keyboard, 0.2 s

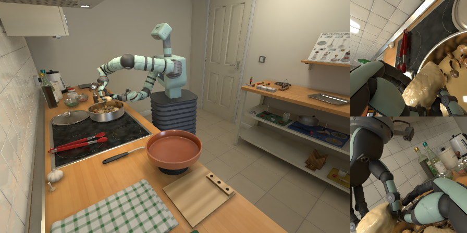R -506 412 1133, -54 10 -84, -84 -18 51, 2, tips 12 34 105, 18 59 105, 3 39 106. L -493 391 1103, 29 96 -5, 17 0 99, 33, tips 13 -14 104, 18 -59 106, 3 -60 106. Base. Camera 1437, 0 44 90, 100 1 0

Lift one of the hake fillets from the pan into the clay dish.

R> x2 thumb 1 2 -1 index 0 -3 0 middle 0 -2 -1 L> x15
